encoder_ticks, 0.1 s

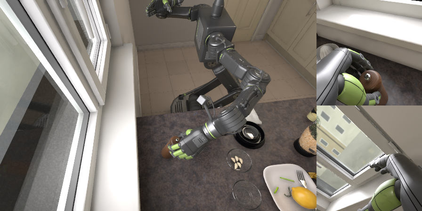R joints 84 21 -48 133 -141 71 -40, 362 100 377, 5 100 -6, 100 -5 6, 96, tips 15 -12 123, 21 106 124, 4 106 125, -13 107 122, -28 104 102. L joints 75 109 -64 61 117 -61 11, 302 754 162, 44 -35 -83, -64 -77 -1, 40, tips 16 -20 124, 21 -76 125, 4 -76 125, -12 -70 122, -27 -73 109. Torso joints 376. Camera 357 1016 728, 2 -61 -79, -100 0 -2
3002,2283,1502,3556,438,2860,1597,96,15,-12,123,21,106,124,4,106,125,-13,107,122,-28,104,102,2899,3288,1315,2744,3378,1355,2169,40,16,-20,124,21,-76,125,4,-76,125,-12,-70,122,-27,-73,109,376

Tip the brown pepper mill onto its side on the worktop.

3002,2283,1502,3555,438,2860,1597,96,15,-12,123,21,106,124,4,106,125,-13,107,122,-28,104,102,2879,3254,1365,2718,3344,1301,2109,26,16,-33,122,21,-68,124,4,-71,124,-12,-71,122,-27,-73,109,376
